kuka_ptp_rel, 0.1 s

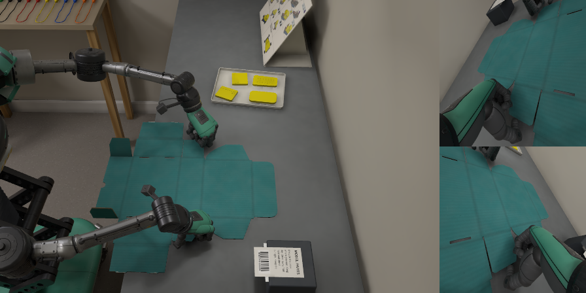R joints 88 28 -73 53 85 -66 -21, 684 -173 -1, -12 -10 -99, 73 66 -16, 10, tips 13 14 108, 20 35 72, 6 44 74, -10 40 66, -21 39 59. L joints 85 29 -67 57 79 -67 -19, 681 169 -1, -11 9 -99, -74 66 14, 10, tips 13 -15 108, 20 -35 72, 6 -44 74, -10 -40 66, -22 -39 60. Torso joints 199. Base. Camera 786 -731 973, -3 68 -73, 100 3 -1

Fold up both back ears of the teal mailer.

R: PTP_REL {A1 0.57, A2 -0.56, A3 0.16, A4 -0.41, A5 -0.09, A6 -0.59, A7 0.26}
R: GRIP(8.9)
L: PTP_REL {A1 0.58, A2 -0.44, A3 0.15, A4 -0.22, A5 -0.08, A6 -0.62, A7 0.31}
L: GRIP(9.0)
